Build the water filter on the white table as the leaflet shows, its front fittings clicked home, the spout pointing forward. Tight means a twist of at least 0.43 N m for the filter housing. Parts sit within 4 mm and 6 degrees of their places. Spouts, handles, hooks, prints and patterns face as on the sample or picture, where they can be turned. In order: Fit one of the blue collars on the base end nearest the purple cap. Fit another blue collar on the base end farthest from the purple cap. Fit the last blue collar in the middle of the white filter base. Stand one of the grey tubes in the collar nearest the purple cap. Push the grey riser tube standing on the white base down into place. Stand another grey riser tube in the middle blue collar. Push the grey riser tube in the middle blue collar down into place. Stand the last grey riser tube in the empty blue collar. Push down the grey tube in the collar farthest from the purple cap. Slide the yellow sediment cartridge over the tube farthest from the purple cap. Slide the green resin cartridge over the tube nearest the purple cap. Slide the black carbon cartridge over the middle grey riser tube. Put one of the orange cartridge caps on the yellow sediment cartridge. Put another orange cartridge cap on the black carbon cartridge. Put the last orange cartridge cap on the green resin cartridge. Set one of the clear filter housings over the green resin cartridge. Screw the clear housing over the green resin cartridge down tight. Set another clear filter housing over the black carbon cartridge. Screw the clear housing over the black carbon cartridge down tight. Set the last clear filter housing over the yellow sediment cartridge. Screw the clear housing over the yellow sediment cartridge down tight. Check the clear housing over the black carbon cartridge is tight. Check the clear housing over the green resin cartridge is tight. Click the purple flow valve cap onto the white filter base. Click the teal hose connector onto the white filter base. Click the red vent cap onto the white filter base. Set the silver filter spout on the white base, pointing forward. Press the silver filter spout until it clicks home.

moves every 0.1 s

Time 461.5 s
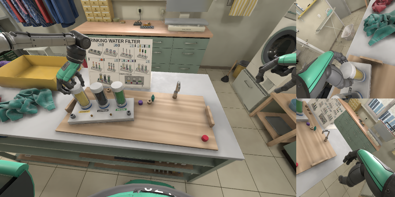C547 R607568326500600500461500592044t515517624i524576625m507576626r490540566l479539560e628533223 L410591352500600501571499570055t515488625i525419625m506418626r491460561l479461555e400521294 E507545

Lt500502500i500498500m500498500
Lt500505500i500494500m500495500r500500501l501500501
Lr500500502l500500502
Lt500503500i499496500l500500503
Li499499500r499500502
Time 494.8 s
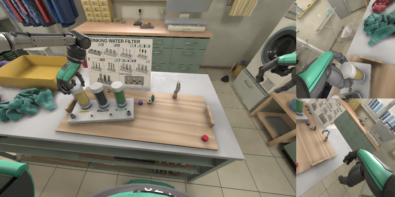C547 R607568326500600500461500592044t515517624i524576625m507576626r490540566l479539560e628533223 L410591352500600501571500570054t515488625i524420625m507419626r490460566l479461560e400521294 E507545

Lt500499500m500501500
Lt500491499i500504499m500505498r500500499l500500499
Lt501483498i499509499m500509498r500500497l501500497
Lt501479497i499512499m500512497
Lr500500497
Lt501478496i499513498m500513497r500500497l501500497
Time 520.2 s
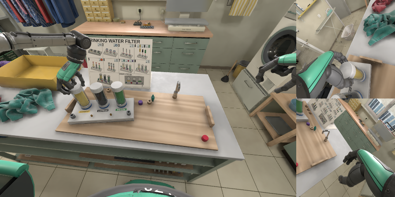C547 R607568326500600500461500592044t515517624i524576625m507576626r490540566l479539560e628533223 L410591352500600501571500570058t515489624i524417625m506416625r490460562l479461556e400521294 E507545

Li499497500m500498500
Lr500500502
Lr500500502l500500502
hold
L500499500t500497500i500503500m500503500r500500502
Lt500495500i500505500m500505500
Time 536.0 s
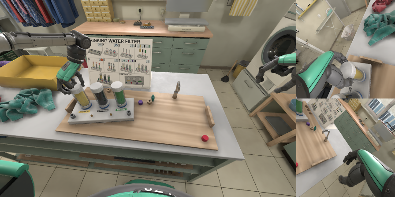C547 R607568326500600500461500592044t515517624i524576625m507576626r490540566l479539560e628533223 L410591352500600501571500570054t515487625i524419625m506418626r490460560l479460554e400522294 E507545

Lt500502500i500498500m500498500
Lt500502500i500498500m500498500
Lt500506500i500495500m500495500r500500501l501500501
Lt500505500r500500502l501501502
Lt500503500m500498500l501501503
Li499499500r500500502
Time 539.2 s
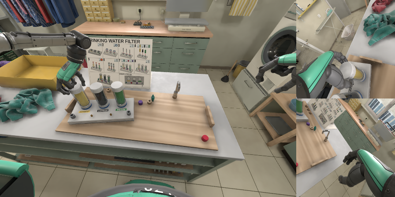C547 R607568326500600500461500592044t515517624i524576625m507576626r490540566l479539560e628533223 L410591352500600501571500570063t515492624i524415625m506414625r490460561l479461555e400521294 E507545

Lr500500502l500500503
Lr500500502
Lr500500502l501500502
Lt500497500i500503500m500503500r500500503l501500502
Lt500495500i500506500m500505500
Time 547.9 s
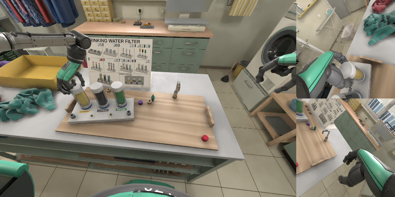C547 R607568326500600500461500592044t515517624i524576625m507576626r490540566l479539560e628533223 L410591352500600501571500570054t515488624i524419625m506419626r490460566l478461560e400522294 E507545

Lt500496500i501500500m500500499
Lt500496500i500502500m500502499
Lt500487499i499506500m500506499r500500498l501500498
Lt501480497i499511499m500511498r500500497
Lt501479497m500511498l501500497
Lt501478496i499513498m500513497r500500497
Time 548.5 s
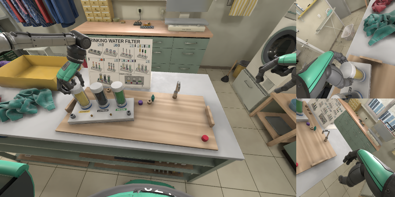C547 R607568326500600500461500592044t515517624i524576625m507576626r490540566l479539560e628533223 L410591352500600501571500570051t515486625i524420625m506420625r490460563l479460557e400522294 E507545

Lr500500497l501500498
Ll500500498
Lr500500497l500500498
hold
Lt501483497i499509499m500509498l500500499
Lt500494500i500503500m500503500r500500501
Lt500501500i500499500m500499500l500500501
Lt500501500i500499500m500499500
Lt500502500i500498500m500498500
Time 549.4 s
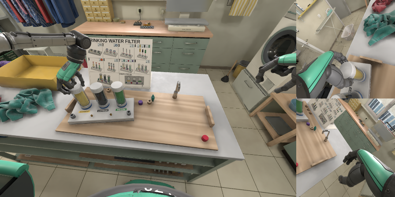C547 R607568326500600500461500592044t515517624i524576625m507576626r490540566l479539560e628533223 L410591352500600501571500570055t515488625i524418625m506418625r491460561l479460555e400522294 E507545

Lt500502500i500498500m500498500
Lt500505500i500495500m500495500r500500501l500500501
Lr500500502l500500502
Li499497500m500498500r500499503l501501502
Lr499499503l501501503
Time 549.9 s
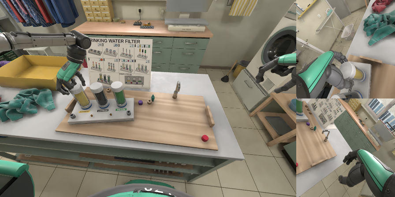C547 R607568326500600500461500592044t515517624i524576625m507576626r490540566l479539560e628533223 L410591352500600501571500570064t515492625i524414625m506414625r491459563l479461557e400522294 E507545

Lr500500502l500500502
Lr500500502l500500502
Lt500498500i500502500m500503500r500501502
Lt500496500i500505500m500505500
Lt500496500m500505500
Lt500496500i500505500m500505500
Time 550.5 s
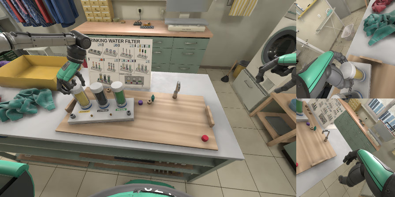C547 R607568326500600500461500592044t515517624i524576625m507576626r490540566l479539560e628533223 L410591352500600501571500570056t515489625i524418626m506418625r490460566l479461559e400522294 E507545

Lt500496500i500505500m500501500
Lt500496500i500505500
Lt499500500i500501500m500501500
Lt500492499i500504499m500506499r500499499l500500499
Lt501484498i499508499m500510498r500500497l501500498
Lt501478496i499511498m500512497l501500497
Lr500500497
Lt501478496i499513498m500513497r500500497l501500497
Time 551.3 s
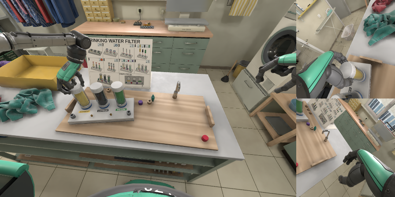C547 R607568326500600500461500592044t515517624i524576625m507576626r490540566l479539560e628533223 L410591352500600501571500570051t515486624i524421625m506420625r490460563l479461556e400522294 E507545

Lr500500497
Lr500500497l500500498
Lr500500497l500500498
Lt501484498i499509499m500509498
Lt500494500i500503500m500503500r500500501l501500500
Lt500501500i500499500m500499500l500500501
Lt500501500i500499500m500499500
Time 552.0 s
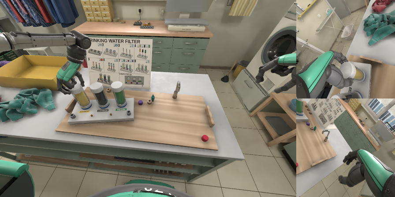C547 R607568326500600500461500592044t515517624i524576625m507576626r490540566l479539560e628533223 L410591352500600501571499570053t515487625i524419625m506419626r491460560l479461554e400522294 E507545

Lt500502500i500498500m500498500l500500501
Lt500502500i500498500m500498500
Lt500505500i500495500m500495500r500500501l501500501
Lr500500502l500500502
Li499497500m500497500r500499504
Ll500500502
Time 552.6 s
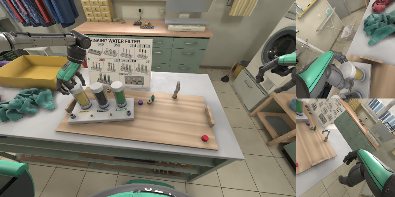C547 R607568326500600500461500592044t515517624i524576625m507576626r490540566l479539560e628533223 L410591352500600501571500570064t515492624i524414625m506413625r491460563l479461556e400521294 E507545

Lr500500502l500500502
Lr499500502
Lt500497500i500503500m500503500l500500502
Lt500495500i500505500m500505500
Li500505500m500505500
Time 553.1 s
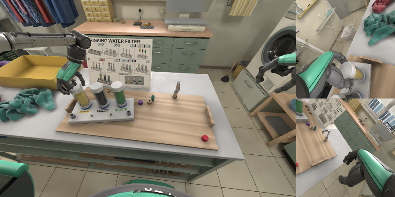C547 R607568326500600500461500592044t515517624i524576625m507576626r490540566l479539560e628533223 L410591352500600501571500570058t515490625i523417625m506417625r490460566l478461559e400522294 E507545

Lt500496500i500505500m500505500
Lt500496500i500505500m500505500
Lt500496500i501500500m500501500
Li500502500m500502499
Lt500488499i499506500m500506499r500500498l501499498
Lt501480497i499510499m500510498r500500497
Lt501479497i499511499m500511498l501499497
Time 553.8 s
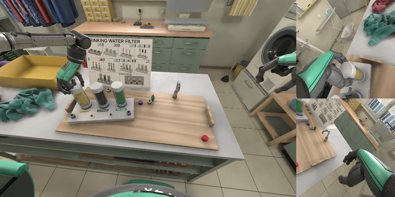C547 R607568326500600500461500592044t515517624i524576625m507576626r490540566l479539560e628533223 L410591352500600501571500570051t515486624i524420625m506420625r490460564l479460557e400522294 E507545

Lt501478496i499513498m500513497r500500497
Lr500500497l500500498
Ll500500498
Lr500500497l500500498
hold
Lt501483497i499509499m500509498l500500499
Lt500494500i500503500m500503500r500500501
Lt500501500i500499500m500499500l500500501
Lt500501500i500499500m500499500
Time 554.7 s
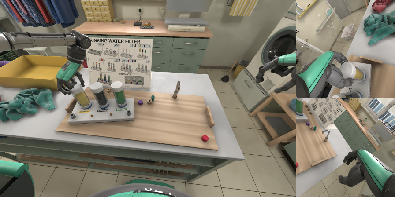C547 R607568326500600500461500592044t515517624i524576625m507576626r490540566l479539560e628533223 L410591352500600501571500570054t515488625i524419625m506418626r490460561l478460554e400522294 E507545

Lt500502500i500498500m500498500
Lt500502500i500498500m500498500
Lt500505500i500495500m500495500r500500501l501500501
Lr500500502l500500502
Lm500497500l500500503
Lr500500502
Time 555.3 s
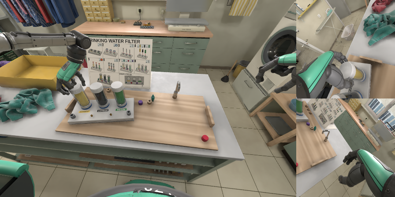C547 R607568326500600500461500592044t515517624i524576625m507576626r490540566l479539560e628533223 L410591352500600501571500570064t515492625i524414625m506413626r490460562l478460556e400522294 E507545

Li499500500r500500502
Lr500500502l501500501
Lt500498500i500503500m500503500r500500503l501501502
Lt500495500i500505500m500505500r500500502
Li500505500m500505500
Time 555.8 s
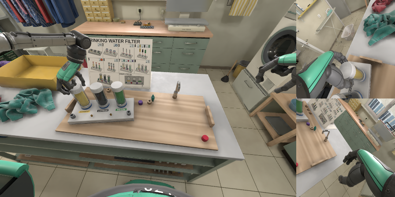C547 R607568326500600500461500592044t515517624i524576625m507576626r490540566l479539560e628533223 L410591352500600501571500570058t515490625i524417625m506417626r490460566l479461559e400522294 E507545

Lt500496500i500505500m500505500
Lt500496500i500505500m500505500
Lt500496500i500500499m500501500
Lt500497500i500501500m500502499
Lt500489499i499505500m500506499r500499498l500500498
Lt501481497i499511499m500510497r500500497
Lt501479496i499512498m500512497l501500497
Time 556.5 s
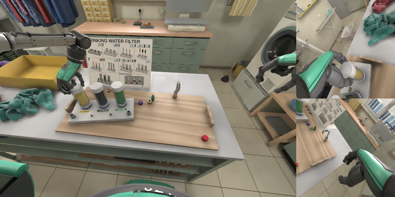C547 R607568326500600500461500592044t515517624i524576625m507576626r490540566l479539560e628533223 L410591352500600501571500570051t515486624i524420625m506420625r490460564l479461558e400522294 E507545

Lt501478496i499513498m500513497r500500497l501499497
Lr500500497
Lr500500497l501499498
Lr500500497l500500498
hold
Lt501484497i499509499m500509498l500500499
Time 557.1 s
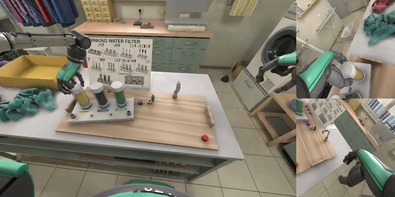C547 R607568326500600500461500592044t515517624i524576625m507576626r490540566l479539560e628533223 L410591352500600501571500570052t515487624i524420625m506420625r490460560l479460553e400522294 E507545

Lt500494500i500503500m500503500r500500501
Lt500501500i500499500m500499500l501500501
Lt500501500i500499500m500499500
Lt500502500i500498500m500498500
Lt500502500i500498500m500498500
L500500499t500505500i500495500m500495500r500500501l500500501
Lr500500502l500500502
L500500500m500497500l500501502
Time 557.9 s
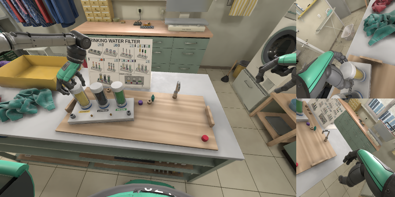C547 R607568326500600500461500592044t515517624i524576625m507576626r490540566l479539560e628533223 L410591352500600501571500570064t515492624i524414625m506414625r490460562l479460556e400522294 E507545

Lr500500502l500501503
Li499500500r500500502
Lr500500502
Lt500497500i500503500m501503500r500500503l500500502
Lt500495500i500505500m501505500
Li500505500
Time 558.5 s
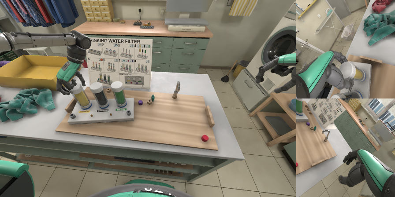C547 R607568326500600500461500592044t515517624i524576625m507576626r490540566l479539560e628533223 L410591352500600501571500570060t515491624i524416625m507416625r491460566l479461559e400522294 E507545

Lt500495500i500505500m500505500
Lt500496500i500505500m500505500
Lt500496500i500500501m499500500
L500499500t500496500i500502500m500502499
Lt500487498i499506499m500506498r500500497l500499498
Lt501480497i499511499m500511498l501500497
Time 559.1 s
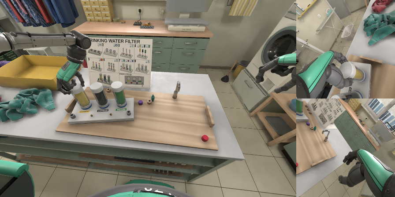C547 R607568326500600500461500592044t515517624i524576625m507576626r490540566l479539560e628533223 L410591352500600501571500570052t515486624i524420625m506419625r491460565l478461559e400522294 E507545

Lt501479497i499511499m500511498l501499497
Lt501478496i499513498m500512497r500500497l501499497
hold
Lm500512498r499500497l500500498
Lr499500497l500500498
hold
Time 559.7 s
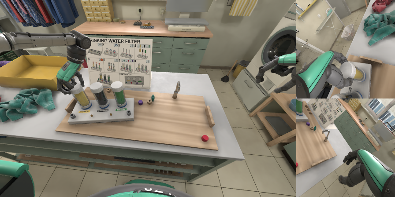C547 R607568326500600500461500592044t515517624i524576625m507576626r490540566l479539560e628533223 L410591352500600501571500570050t515486624i524421625m506420625r490460560l479460554e400522294 E507545

Lt501483497i499509499m500509498
Lt500494500i500503500m500503500r500500501
Lt500501500i500499500m500499500l500500501
L500500500t500501500i500499500m500499500
Lt500501500i500498500m500498500
Lt500502500i500498500m500498500
Lt500505500i500494500m500494500r500500501l501500501
Li500495500r500500502l500500502
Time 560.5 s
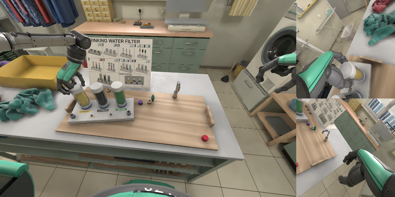C547 R607568326500600500461500592044t515517624i524576625m507576626r490540566l479539560e628533223 L410591352500600501571500570061t515491624i524415626m506415626r490460561l479460555e400522294 E507545

Lt500503500m500497500
Lr500500502l500500502
Li499500500r500500502
Lr500500502l500500502
L500499500t500497500i499502500m500503500r500500503l501501503
Lt500495500i500505500m500505500
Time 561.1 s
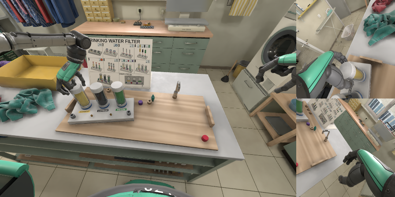C547 R607568326500600500461500592044t515517624i524576625m507576626r490540566l479539560e628533223 L410591352500600501571500570062t515492624i523414626m506415626r490460565l479461559e400522294 E507545

Lm500505500
Lt500496500i500505500m500505500
Lt500496500i500505500m500505500
Lt500496500i500505500m500501500
Li500501500m500502499
Lt501488498i499505499m500506498r500499498l500500498
Lt501480497i499509499m500510498r500500497
Lt501479497i499510499m500511498l501500497
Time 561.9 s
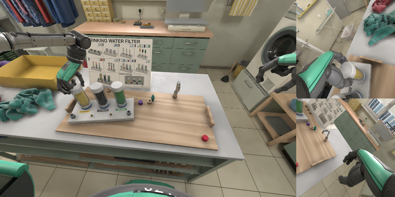C547 R607568326500600500461500592044t515517624i524576625m507576626r490540566l479539560e628533223 L410591352500600501571500570051t515486624i524420625m506420625r490460564l479461558e400522294 E507545

Lt501478496i499512498m500513497r500500497
Lr500500497l501499497
Lr500500497
Lr500500497l500500498
Li499511499r500500497l500500498
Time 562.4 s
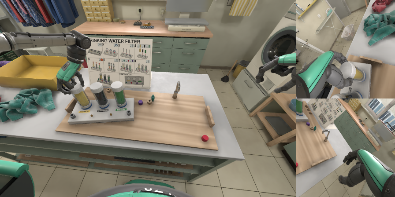C547 R607568326500600500461500592044t515517624i524576625m507576626r490540566l479539560e628533223 L410591352500600501571500570050t515486624i524421625m506420625r490460560l479460555e400522294 E507545

Lt501483497i499509499m500509498
Lt500494500i500503500m500503500r500500501l500499500
Lt500501500i500499500m500499500l500500501
Lt500501500m500499500
L501500500t500501500i500498500m500498500
Lt500502500i500498500m500498500
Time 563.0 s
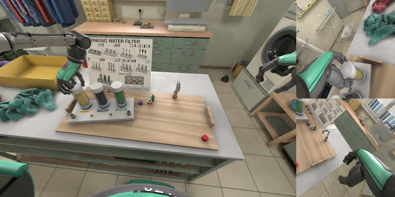C547 R607568326500600500461500592044t515517624i524576625m507576626r490540566l479539560e628533223 L410591352500600501571500570055t515488624i524418625m506418625r490460560l479460554e400522294 E507545

Lt500506500i500495500m500495500r500500501l501500501
Lt500505500i499495500r500500503l500500502
Lt500503500i500497500m500497500r500499504
Li500499500l500500502
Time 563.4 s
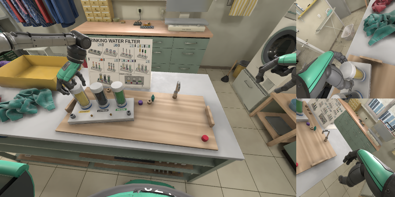C547 R607568326500600500461500592044t515517624i524576625m507576626r490540566l479539560e628533223 L410591352500600501571500570064t515493624i524414625m506414625r491460563l478460556e400522294 E507545

Lr500500502l500500502
Lr500500502
Lt500497500i500503500m500503500l500501502
Lt500495500i500505500m500505500
Lt500495500i500505500m500505500
Lt500495500i500505500m500505500
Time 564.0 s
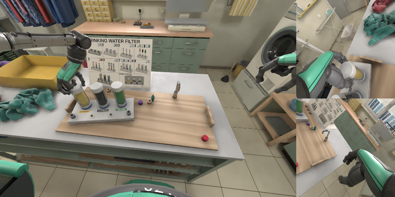C547 R607568326500600500461500592044t515517624i524576625m507576626r490540566l479539560e628533223 L410591352500600501571500570056t515489624i524418625m506418625r491460566l478461559e400522294 E507545

Lt500496500i500505500m500505500
Lt500496500i499500500m500500499
L500499500t500496500i499502500m500502499
Lt501487499i499506500m500506499r499500498l501499498
Lt501480497i499511499m500511498r500500497
Lt501479497i499511499m500511498l501499497
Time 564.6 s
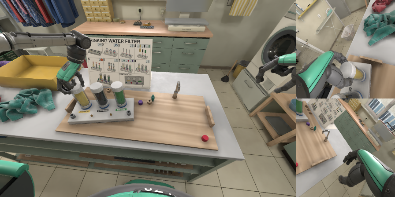C547 R607568326500600500461500592044t515517624i524576625m507576626r490540566l479539560e628533223 L410591352500600501571500570051t515486624i524420626m506420625r490460563l479460557e400522294 E507545

Lt501478496i499513498m500512497r500500497
Lr500500497l500500498
Ll500500498
Lr500500497l500500498
hold
Lt501483497i499509499m500509498l500500499
Lt500494500i500503500m500503500r500500501
L500500500t500501500i500499500m500499500l500500501
Lt500501500i500499500m500499500
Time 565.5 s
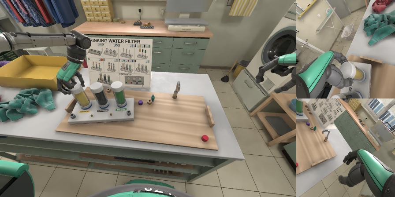C547 R607568326500600500461500592044t515517624i524576625m507576626r490540566l479539560e628533223 L410591352500600501571499570054t515488625i524419626m506419625r490460560l479460554e400522294 E507545

Lt500501500i500498500m500498500
Lt500502500i500498500m500498500
Lt500505500i500495500m500495500r500500501l500500501
Lm500495500r500500502l500501502
Lm500497500l501501503
Lr500500502
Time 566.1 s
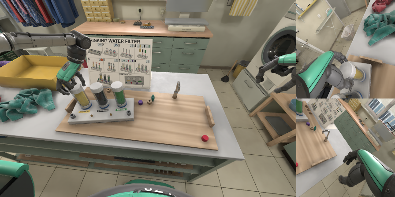C547 R607568326500600500461500592044t515517624i524576625m507576626r490540566l479539560e628533223 L410591352500600501571500570064t515492625i524414626m506413625r491460562l479461557e400522294 E507545

Lr500500502l500500502
Lr500500502l500500502
L500499500t500497500i500502500m500503500r499500503l500500502
Lt500495500i500504500m500505500
Li500504500m500505500
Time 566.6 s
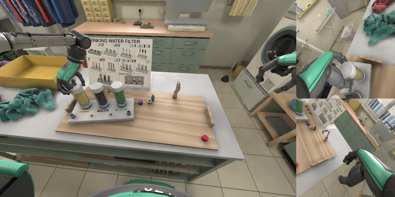C547 R607568326500600500461500592044t515517624i524576625m507576626r490540566l479539560e628533223 L410591352500600501571500570058t515490625i524416626m506417625r490460566l479461559e400522294 E507545

Lt500496500i500505500m500505500
Lt500496500i500505500m500505500
Lt500496500i500505500m501500500
Lt500497500i499501500m500502500
Lt501489499i499505500m500506499r500500498l500500498
Lt501481497i499509499m500510498r500500497l501500497
Lt501479496i499511498m500511497
